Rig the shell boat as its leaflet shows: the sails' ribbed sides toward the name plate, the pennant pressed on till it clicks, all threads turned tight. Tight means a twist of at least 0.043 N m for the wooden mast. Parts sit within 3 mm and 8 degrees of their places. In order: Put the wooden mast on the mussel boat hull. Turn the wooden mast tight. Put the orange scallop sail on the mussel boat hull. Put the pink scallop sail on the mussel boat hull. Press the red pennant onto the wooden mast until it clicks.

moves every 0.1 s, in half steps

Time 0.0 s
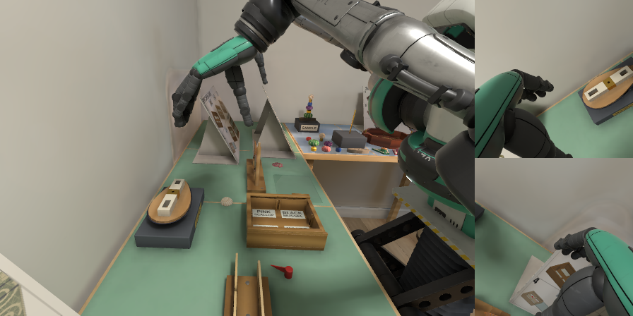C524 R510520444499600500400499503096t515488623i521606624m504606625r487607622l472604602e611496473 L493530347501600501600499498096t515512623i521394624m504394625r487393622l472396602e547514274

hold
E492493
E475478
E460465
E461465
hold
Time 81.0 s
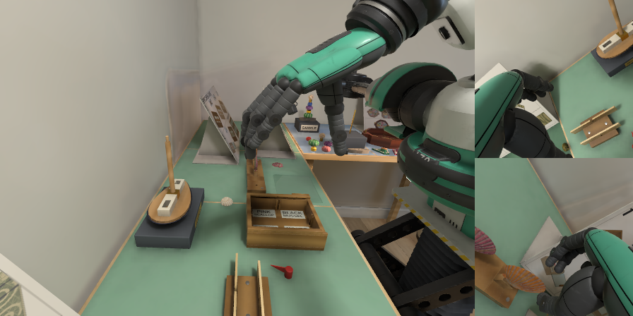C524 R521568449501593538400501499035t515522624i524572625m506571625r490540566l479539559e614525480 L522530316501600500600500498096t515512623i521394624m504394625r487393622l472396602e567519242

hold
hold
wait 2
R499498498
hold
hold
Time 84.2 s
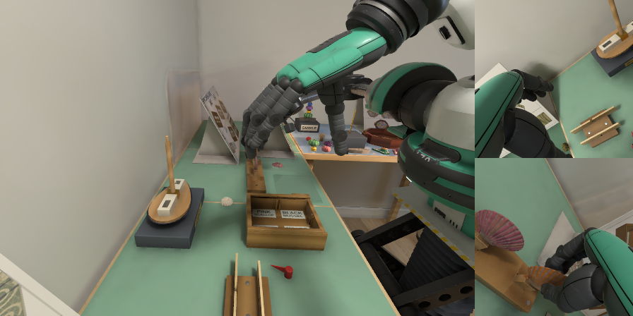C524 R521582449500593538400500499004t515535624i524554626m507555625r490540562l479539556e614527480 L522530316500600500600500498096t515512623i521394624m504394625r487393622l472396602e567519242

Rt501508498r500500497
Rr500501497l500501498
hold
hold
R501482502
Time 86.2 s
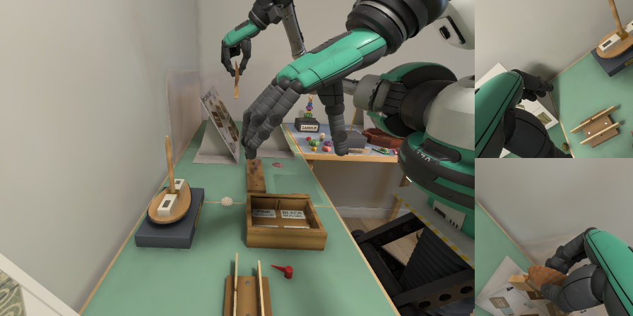C524 R500510430500593538400501499004t515535625i524554626m506554626r490541558l479541552e570518462 L522530316500600500600500498096t515512623i521394624m504394625r487393622l472396602e567519242

R462402462e476406449 Le500500500
R462412453501498502500e474418439
R457424437e468432424
R452440424e464446412
R449460414e465458407
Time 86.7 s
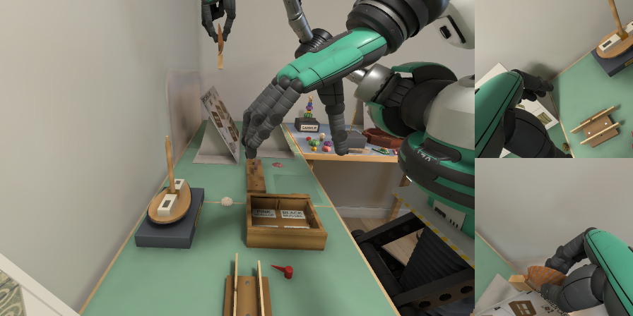C524 R488489414500593538400501498004t515535625i524554626m506554626r490541558l479541552e562497443 L522529316500600500600500498096t515512623i521394624m504394625r487393622l472396602e567519243

R449476407
R450498404
R454518404
R463546411499498503500
R470568420
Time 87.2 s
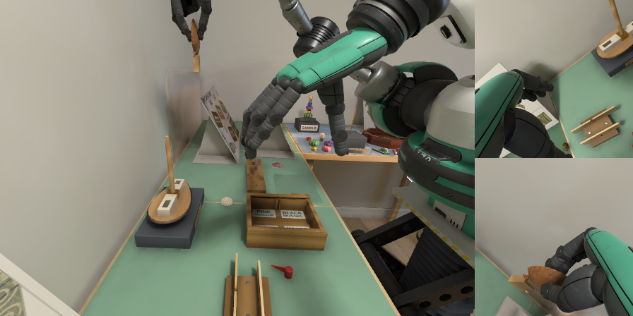C524 R476494389500593538400501497004t515535625i524554626m506554626r490541558l479541552e555493420 L522530316500600500600500498096t515512623i521394624m504394625r487393622l472396602e567519242

R480582433
R488592442e482542497
R493596447e485542502
R494596448500498500500e486544496
R494596448e485544490
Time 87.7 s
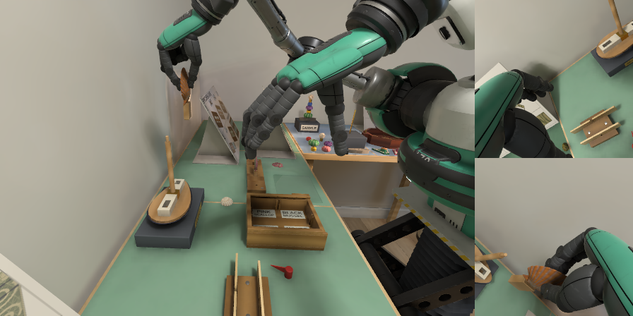C524 R473519374499592538400500497004t515535625i524554626m506554626r490541558l479541552e549504416 L522530316500600500600500498096t515512623i521394624m504394625r487393622l472396602e566520243

R492596449498498501500
R494596448
R495596450
R493594451
R490594450
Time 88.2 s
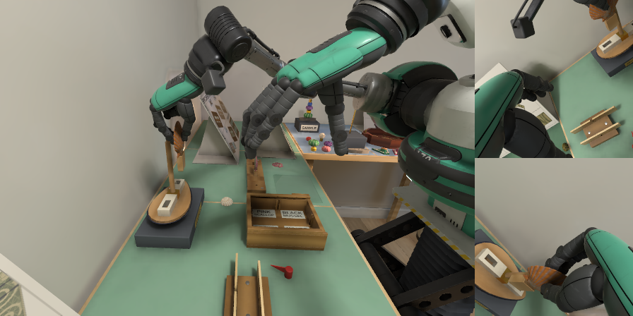C524 R470545361499593538400500496004t515535625i524554626m506554626r490541558l479541552e546516411 L522530316500600500600500498096t515512623i521394624m504394625r487393622l472396602e567519242

R482584460500498500500
R472570472e497524467
R466548489m499495497r500501499
R464524502
R475506505
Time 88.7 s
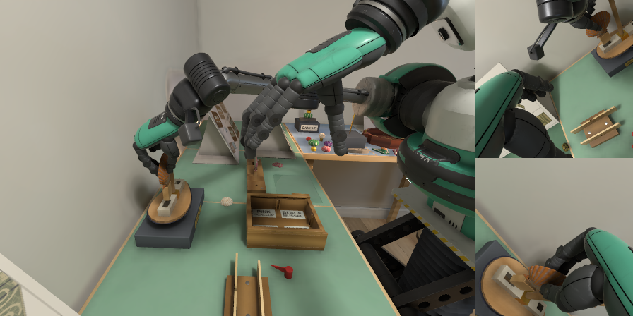C524 R462559356499593538400501496004t515535625i524554626m506554625r490542557l479541552e545523402 L522530316500600500600500498096t515512623i521394624m504394625r487393622l472396602e566520243

hold
hold
hold
R501500502
R498504501497502499500
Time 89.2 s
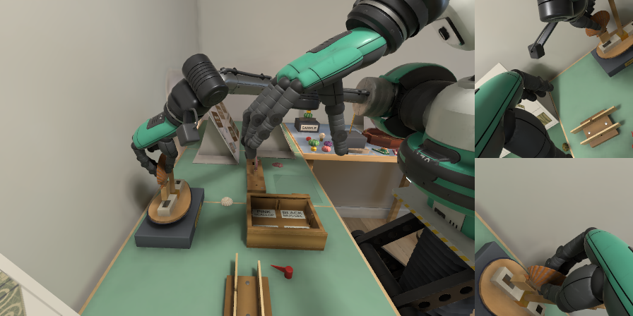C524 R462559356499593537400500496004t515535625i524554626m506554625r490542557l479541552e545523401 L522530316500600500600500498096t515512623i521394624m504394625r487393622l472396602e566520243

R498508501496504498500
R498510501496504498500
R498510501496504498500
R497508502498504497500
R497508502498504497500e504496491
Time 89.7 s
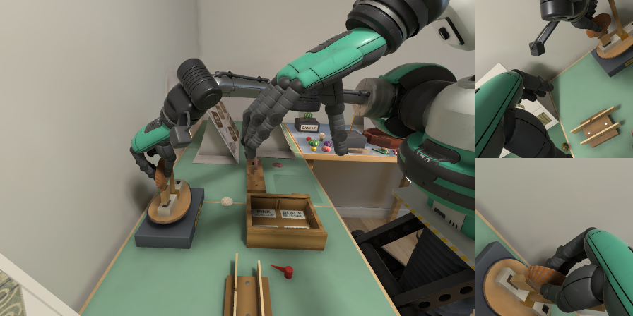C524 R461561357503594535400503499004t515535625i524554626m506554625r490542557l479541552e545524400 L522530316500600500600500498096t515512623i521394624m504394625r487393622l472396602e566520243

R498510501m500497498e502496496
R502510499
R503512501
R501510502
R500510500
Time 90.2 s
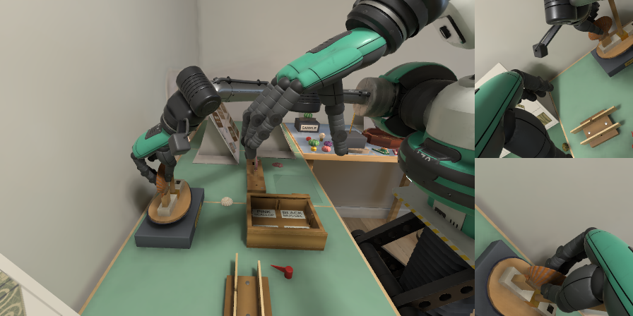C524 R461565357503594534400503500004t515535625i524554626m506554625r490542557l479541552e546524400 L522530316500600500600500498096t515512623i521394624m504394625r487393622l472396602e567519242

R500510500
R500510500
R500510500
R500510500
R502512499
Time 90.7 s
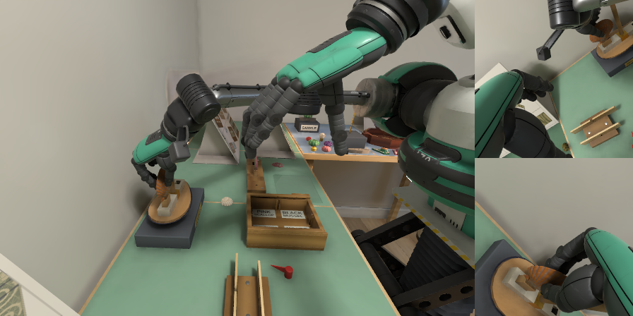C524 R461567357503594534400503500004t515535625i524554626m506554625r490542557l479541552e546526400 L522530316500600500600500498096t515512623i521394624m504394625r487393622l472396602e567519242

R502512499
R500498500
hold
hold
hold
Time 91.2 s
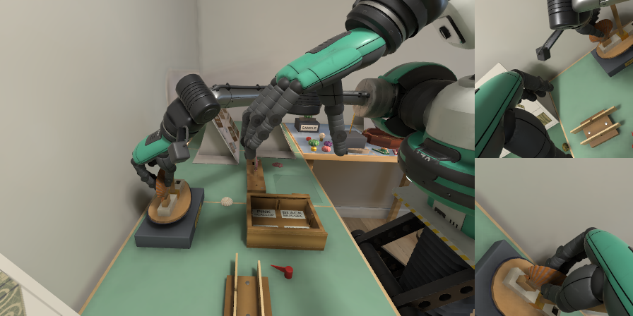C524 R461567357503594534400503500004t515535625i524554626m506554625r490542557l479541552e546526399 L522530316501600500600500498096t515512623i521394624m504394625r487393622l472396602e567519242

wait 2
Rt500505498i499497499m500498499
Rt500501500i500499500m500499500
Rt500499500i500501500m500501500
Rt500499500i500502500m500502500
Rt500498500i500503500m500503500
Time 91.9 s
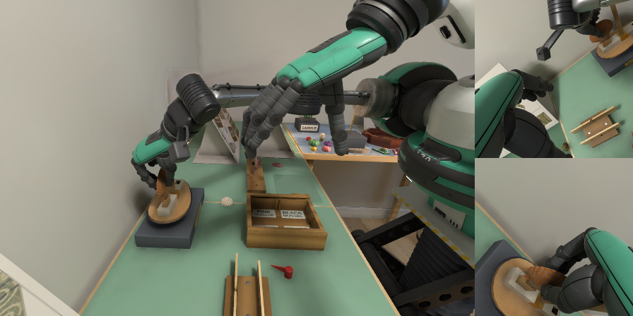C524 R461567357503594534400503500007t515533625i524555626m506555625r490542557l479541552e546526399 L522530316500600500600500498096t515512623i521394624m504394625r487393622l472396602e567519242

Rt500497500i500503500m500503500
Rt500493500i500509500m500508500r500500502l500499502
Rt500489500i500514500m500513500r500499504l500499504
Ri500512499m500512500r500499503l500499503
Rt500495499r500497504
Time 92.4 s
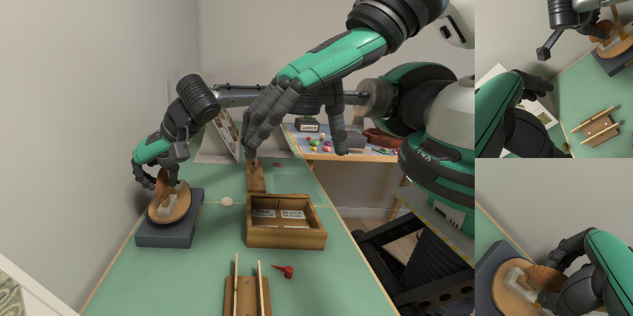C524 R461567357503594534400503500030t515523625i524569626m506568625r490541561l478540555e546526399 L522530316500600500600500498096t515512623i521394624m504394625r487393622l472396602e567519242

Rt500499500r500498504l500500502
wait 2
Rr500501501l501500502
Rr500501501
Rr500501501
R502492499r500500501l500499501
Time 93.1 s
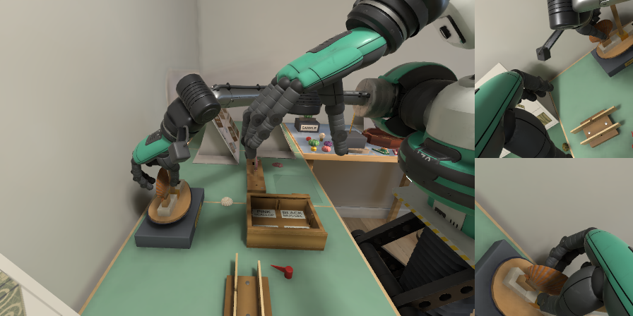C524 R461567357503594534400503500034t515522625i524571625m506571625r490540565l479540559e546526399 L522530316500600500600500498096t515512623i521394624m504394625r487393622l472396602e567519242

R502476499
R501458497
R501444497e503466489
R506430499497500499500e503452498
R523414503
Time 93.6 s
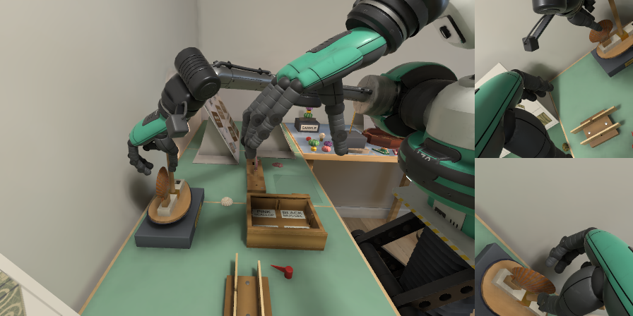C524 R462555356503594533400504500034t515522625i524571625m506571625r490540566l478539559e546519398 L522530316500600500600500498096t515512623i521394624m504394625r487393622l472396602e567519242

R545416514496500500500
R569442532491500500500
R581474557488500500500
R578504580488500500500e516512633
R567520593487502498500
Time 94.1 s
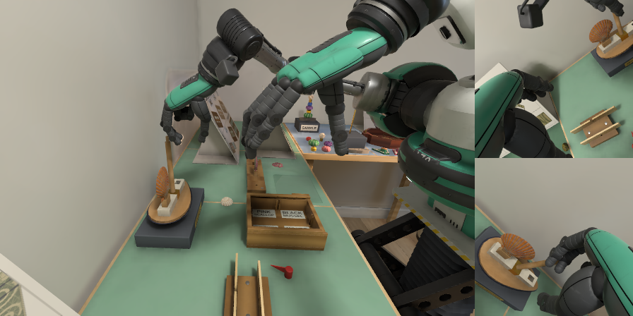C524 R479544366501597526400501499034t515522625i524571625m506571625r490540566l478539559e548515424 L522530316500600500600500498096t515512623i521394624m504394625r487393622l472396602e567519242

R564526595487502498500
R564528595487500498500
R564526595489500497500
R562526596489500497500
R561528594488500500500
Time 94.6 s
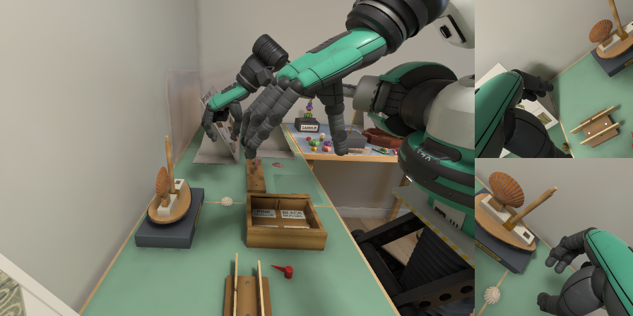C524 R495550391501599515400501499034t515522625i524571625m506571625r490540566l478539559e563523454 L522530316500600500600500498096t515512623i521394624m504394625r487393622l472396602e567519242

R564528595488500500500
R564526595490500499500
R564526595488500500500
R563530593487500498500
R560536585487500498500
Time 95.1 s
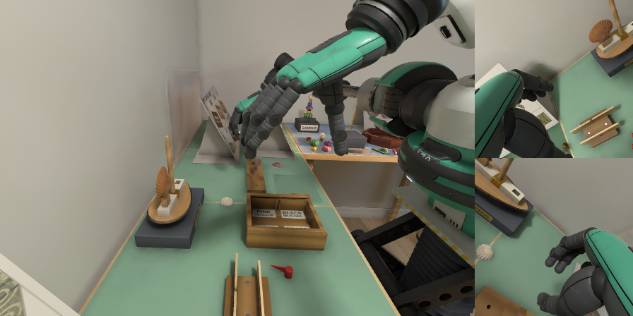C524 R512558416500600505400500499034t515522625i524571625m506571625r490540566l478539559e593528476 L522530317500600500600500498096t515512623i521394624m504394625r487393622l472396602e567519242

R552550571490500499500
R539560549
R520560523497500499500
R506546506
R500524500
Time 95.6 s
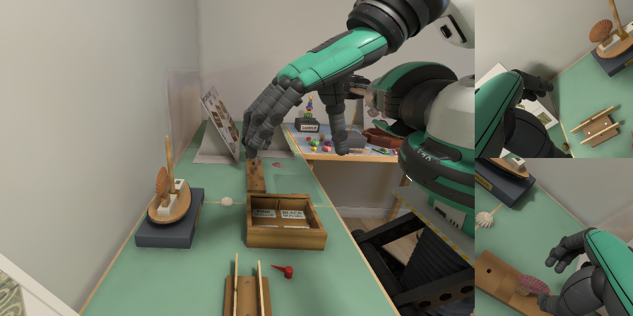C524 R521572426500600500400500499034t515522625i524571625m506571625r490540566l478539559e612527480 L522530316500600500600500498096t515512623i521394624m504394625r487393622l472396602e567519242

R500506500
hold
hold
hold
R497518499t500503500i500499500m500499500
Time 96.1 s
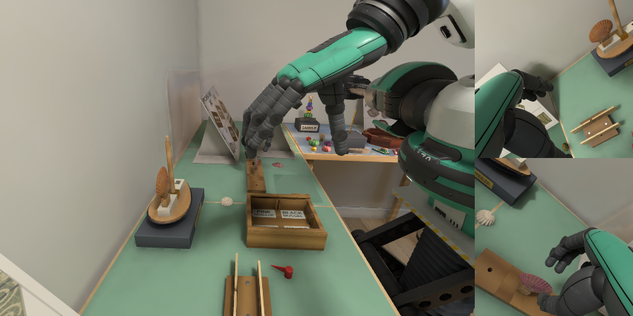C524 R521573426500600500400500499034t515522625i524571625m506571625r490540566l478539559e612527480 L522530316500600500600500498096t515512623i521394624m504394625r487393622l472396602e567519242

R497538499501502502500t500505500i500496500m500495500
R497546499
R500544500t500502499i499500500m501500500
R500538500t501506499i499498500m500498500r500501499l501500499
R502528499500500500500t500501500i500498500m500499500r500501500l501500500
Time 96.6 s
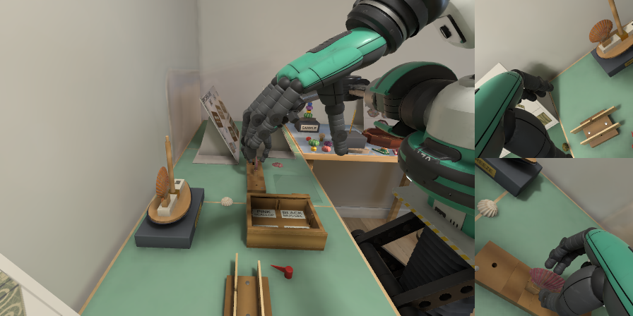C524 R520583426499600500400499500026t515528624i523569625m506568625r490540566l478539559e611529480 L522530316500600500600500498096t515512623i521394624m504394625r487393622l472396602e567519242

R502514499
R500504500r500500501l500500501
hold
Rt500499500
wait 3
R501498502
hold
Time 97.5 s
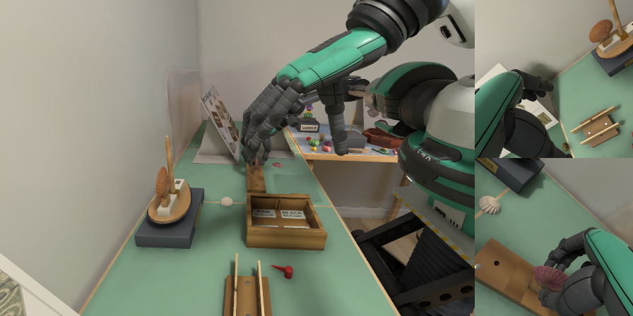C524 R520585426499600500400499500024t515527624i524566625m506566625r490540566l479539560e611529480 L522530316500600500600500498096t515512623i521394624m504394625r487393622l472396602e567519242

hold
hold
Rt500506500i500496500m500495500
hold
Ri500496500m500495500
Rt500505500i500496500m500495500
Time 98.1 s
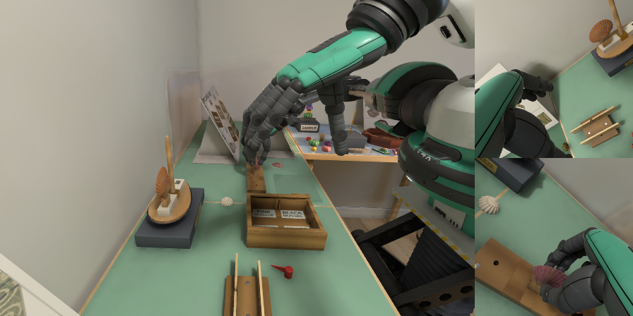C524 R520585426499600500400499500014t515533625i524562625m506561625r490540566l479539560e611529480 L522530316500600500600500498096t515512623i521394624m504394625r487393622l472396602e567519242

Rt500505500i500496500m500495500
Rt500505500i500496500m500495500
Rt500505500i500495500m500495500
Rt500503500i500495500m500495500
Rt500502499i499500500m500499499
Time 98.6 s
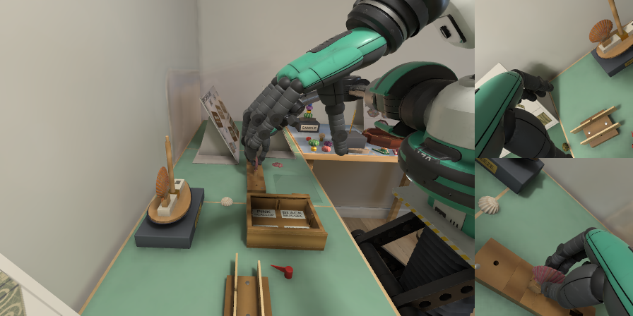C524 R520585426499600500400499500004t515536625i524556626m506555626r490540566l479539560e611529480 L522530316500600500600500498096t515512623i521394624m504394625r487393622l472396602e567519242

Rt501507497i499499499m500498498r500500498l500500499
Rt501510497i499498499m500498498r500500497l501500497
Rm500496498
Rt500508498i499496499r500500497l501500497
Rt500507498r500500497l500500497
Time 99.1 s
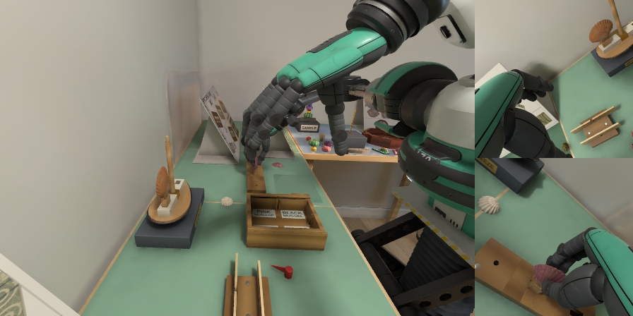C524 R520585426499600500400499500003t515538625i523558626m507556625r490540563l479539556e611529480 L522530316500600500600500498096t515512623i521394624m504394625r487393622l472396602e567519242

hold
Rr500500497l500500498
hold
Rr500501498l500501498
hold
R500492500
R500476500r499501499l500501499
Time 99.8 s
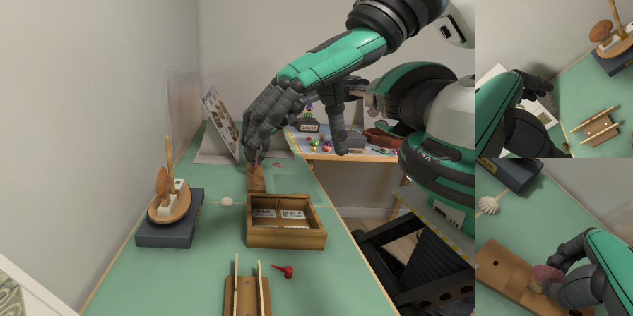C524 R520584426500600500400500500003t515538625i523557626m507556625r490541559l479540553e611529480 L522530316500600500600500498096t515512623i521394624m504394625r487393622l472396602e567519242

R495454496
R487438489
R469440474
R444454454500498500500e416510481
R425468437e394512471
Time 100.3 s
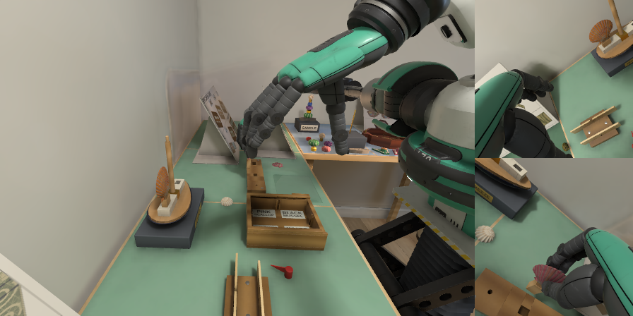C524 R511571419499600500400499499003t515538625i523557626m507556625r490542558l478541552e601529478 L522529317500600500600500498096t515512623i521394624m504394625r487393622l472396602e567519242

R419474431500498500500
R419478431500498500500
R419478431
R421478430500498500500
R420478433
